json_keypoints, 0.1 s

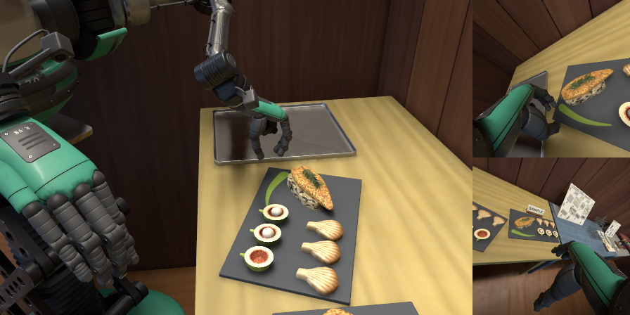R 466 -183 226, 0 0 -100, 100 0 0, 96, tips 15 -12 123, 21 106 124, 4 106 125, -13 107 122, -28 104 102. L 436 294 77, 0 0 -100, -54 -84 0, 28, tips 15 -25 124, 24 -68 126, 7 -68 125, -10 -40 66, -22 -39 60. Base. Camera 773 -359 504, -47 72 -51, 85 52 -4
{"right": {"points": [465.8, -182.7, 345.8, 407.6, -182.5, 225.9, 523.6, -182.6, 225.7], "thumb": [15.0, -12.0, 123.1], "index": [21.1, 105.6, 124.2], "middle": [4.0, 106.3, 125.3], "ring": [-12.5, 106.7, 121.6], "little": [-28.1, 104.3, 102.2]}, "left": {"points": [436.4, 294.1, 197.3, 423.4, 274.3, 77.3, 449.5, 314.5, 77.4], "thumb": [14.6, -25.4, 124.1], "index": [23.9, -68.2, 125.7], "middle": [6.7, -68.4, 124.8], "ring": [-9.9, -40.4, 66.0], "little": [-21.6, -39.2, 59.5]}, "base": [0.0, 0.0, 0.000]}

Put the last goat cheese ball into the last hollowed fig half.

{"right": {"points": [465.5, -182.6, 346.0, 407.5, -182.6, 226.0, 523.5, -182.7, 226.0]}, "left": {"points": [413.4, 344.1, 197.0, 398.4, 325.5, 76.9, 428.3, 363.2, 77.0], "thumb": [14.8, -25.8, 124.2], "index": [23.9, -68.2, 125.6], "ring": [-10.0, -40.6, 65.5], "little": [-20.7, -38.7, 59.4]}}
